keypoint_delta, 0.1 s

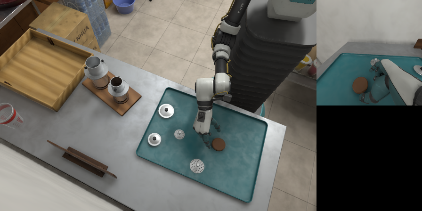R 232 890 299, 50 80 -34, -55 -1 -83, 48, tips 15 4 125, 15 90 126, 6 43 74, -10 40 66, -21 39 59. Base. Camera 943, 0 89 45, 100 0 0

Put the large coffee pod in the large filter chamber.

R506506497497499497501499504t500500500i500500500m500500499l500500500 B500500500
